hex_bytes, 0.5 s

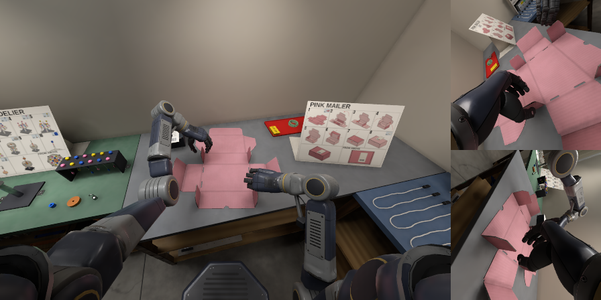R 126 520 303, -2 83 56, -100 -6 5, 31, tips 16 26 124, 21 70 125, 4 73 125, -13 72 122, -28 74 109. L -115 524 484, 4 100 0, -100 4 -3, 38, tips 15 -19 124, 21 -72 125, 4 -72 125, -12 -72 122, -28 -74 109. Base. Head 0 47. Camera 1423, 0 73 68, 100 0 0

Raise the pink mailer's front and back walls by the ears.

80080D8027F679C77FB588048208037FF7F98097FC7E68108008008008008008007677E882B7ED809860C368007AD7F47FF8357F98008187F9800800800800800800800800800800800
